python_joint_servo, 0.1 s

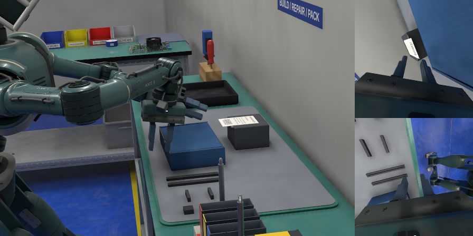R joints 97 49 -94 97 102 -98 -43, 445 -240 123, -18 -1 -98, -98 -4 18, 33. L joints 67 24 -80 102 7 -74 134, 602 34 120, 91 -8 -41, -29 57 -76, 35. Torso joints 361. Base. Camera 347 -1727 684, 10 95 -31, 99 -12 -6
right.servo_j([1.691, 0.853, -1.636, 1.700, 1.781, -1.711, -0.754])
right.gripper.move(0.033)
left.servo_j([1.172, 0.416, -1.390, 1.783, 0.114, -1.299, 2.339])
left.gripper.move(0.035)
torso.move(0.361)
base.move(0.000, 0.000, 0.000)

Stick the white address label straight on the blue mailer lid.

right.servo_j([1.693, 0.856, -1.636, 1.700, 1.780, -1.716, -0.758])
left.servo_j([1.128, 0.367, -1.335, 1.738, 0.072, -1.321, 2.453])
